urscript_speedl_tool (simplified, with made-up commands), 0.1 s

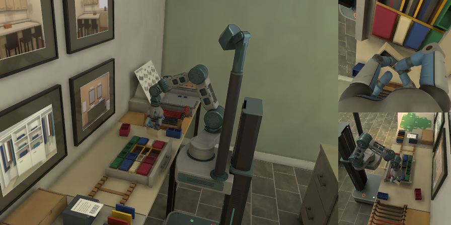R -38 847 1618, 0 100 0, -76 0 65, 0, tips 0 -8 157, 21 0 125, 0 12 158, -21 0 124. Base. Camera 1749, 3 41 91, 100 -7 0

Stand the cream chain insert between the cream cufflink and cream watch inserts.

speedl(in_tool([0.098, -0.066, -0.007, 0.00, -0.01, 0.75]), a=5)
rq_move(255)
set_thumb([0.000, 0.000, 0.000])
set_index([0.000, 0.000, 0.000])
set_middle([0.000, 0.000, 0.000])
set_ring([0.000, 0.000, 0.000])
set_base([0.000, 0.000, 0.00])
